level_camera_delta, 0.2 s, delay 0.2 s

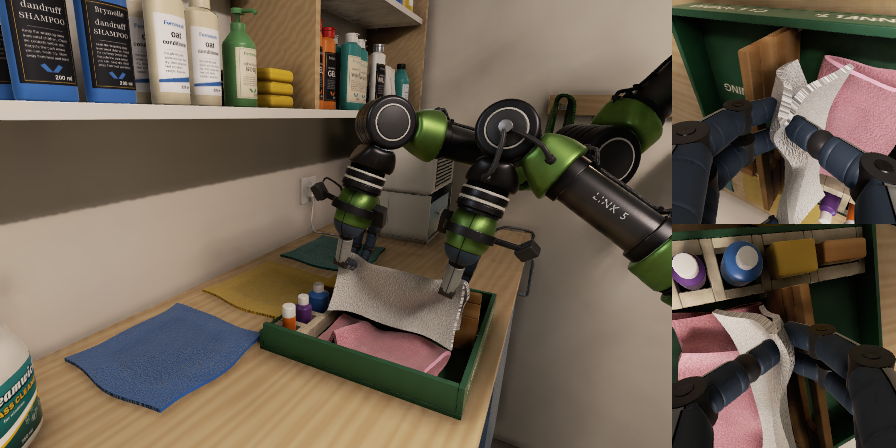R 38 242 637, 2 88 47, 51 -41 75, 1, tips 0 -10 143, 12 6 146, -12 11 145. L 183 251 557, 2 88 47, -51 41 -75, 2, tips 0 9 143, 12 -11 146, -12 -9 146. Base. Camera 386, 1 27 96, 100 -2 0

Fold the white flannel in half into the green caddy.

R500501499500500500499t500507497i500491496m500495498 L500501500500500500498t500493497i500508497m500508496
